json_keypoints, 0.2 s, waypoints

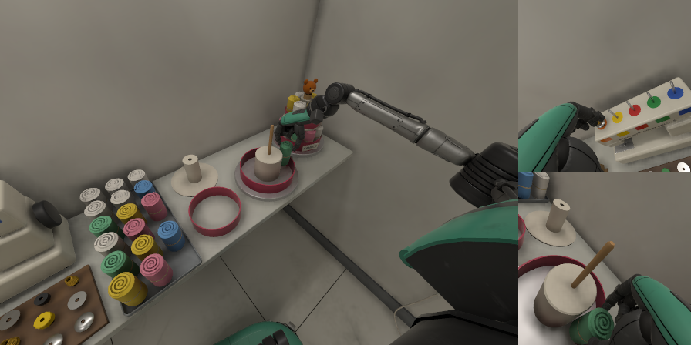R 564 -347 117, 0 2 -100, 82 57 1, 23, tips 15 20 124, 15 73 125, 6 43 69, -10 41 62, -21 40 56. L 352 417 340, 1 0 -100, -86 -51 -1, 96, tips 15 12 123, 21 -106 124, 4 -106 125, -13 -107 122, -28 -104 102. Base. Head -24 39. Camera 134 -35 513, 62 -32 -72, -40 -91 5
{"right": {"points": [564.6, -349.8, 237.4, 546.4, -359.4, 117.2, 581.7, -335.0, 117.6], "thumb": [15.4, 20.2, 124.5], "index": [15.2, 72.8, 125.1], "middle": [6.3, 43.5, 69.2], "ring": [-10.0, 40.7, 61.8], "little": [-21.5, 40.3, 55.9]}, "left": {"points": [351.1, 418.0, 460.0, 302.7, 387.8, 339.5, 402.3, 447.2, 340.4], "thumb": [15.1, 12.0, 123.1], "index": [21.1, -105.7, 124.2], "middle": [4.0, -106.2, 125.3], "ring": [-12.5, -106.9, 121.6], "little": [-28.1, -104.4, 102.2]}, "base": [0.0, 0.0, 0.000], "head": [-0.417, 0.681]}

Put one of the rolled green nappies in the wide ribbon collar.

{"right": {"points": [563.6, -345.0, 221.7, 552.2, -354.1, 101.7, 575.4, -338.1, 101.6], "thumb": [15.4, 23.6, 124.1], "index": [15.0, 70.1, 124.7], "middle": [6.2, 43.4, 69.9], "ring": [-10.2, 40.4, 62.3], "little": [-20.9, 39.8, 56.3]}, "left": {"points": [350.9, 418.0, 460.0, 302.5, 387.8, 339.5, 402.1, 447.2, 340.5]}}
